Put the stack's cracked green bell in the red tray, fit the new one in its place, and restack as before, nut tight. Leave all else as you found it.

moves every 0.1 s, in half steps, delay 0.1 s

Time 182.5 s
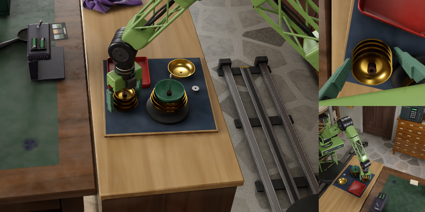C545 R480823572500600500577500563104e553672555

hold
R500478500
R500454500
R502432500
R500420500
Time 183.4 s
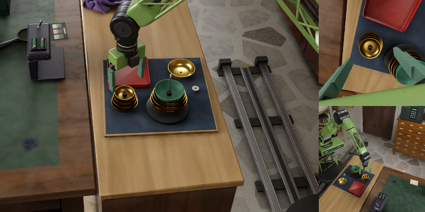C545 R482796571500600500577500563104e566659552

R578424494
R594446494
R605468493
R605484493
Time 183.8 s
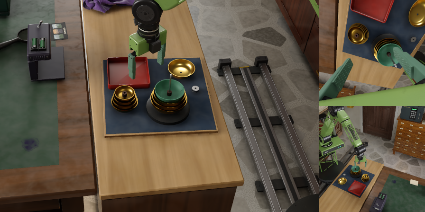C545 R500782570499600500577501563104e583644549

R586502492
R561522494
R532552497
R510574500
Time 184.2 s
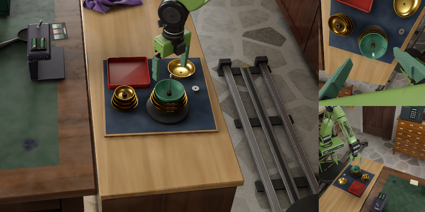C545 R517784569499600500577501563104e594637548

R498574500
R500556500
R500528500
hold
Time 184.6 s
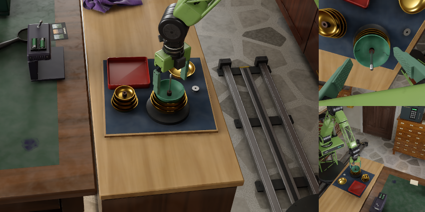C545 R517798569500600500577500563104e586643550

hold
R500510500
R500522500
R500528500
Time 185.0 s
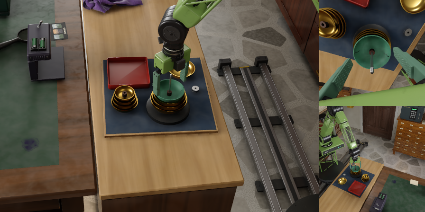C545 R517800569500600500577500563104e585644551

R502526500
R502516500
R500506500
hold
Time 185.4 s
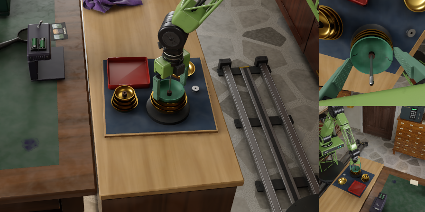C545 R517804569500600500577500563104e581646552

hold
R500500500500500500489
hold
hold
hold
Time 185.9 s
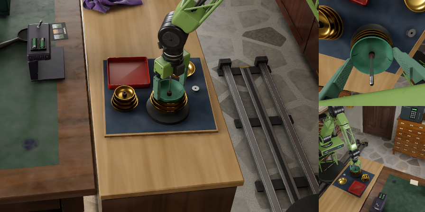C545 R517804569500600500577500563100e581646552

hold
hold
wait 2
R500488500
R500476500
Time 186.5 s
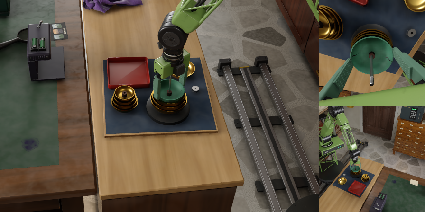C545 R517804569500600500577500563099e581646552

R500460500
R500448500
R500442500
R500444500
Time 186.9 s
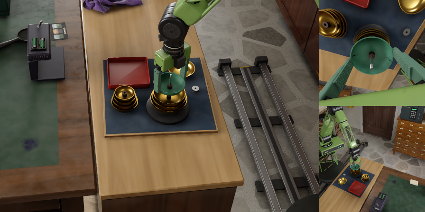C545 R517795569500600500577500563099e586642550

R500446500
R500446500
R500448500
R498452501
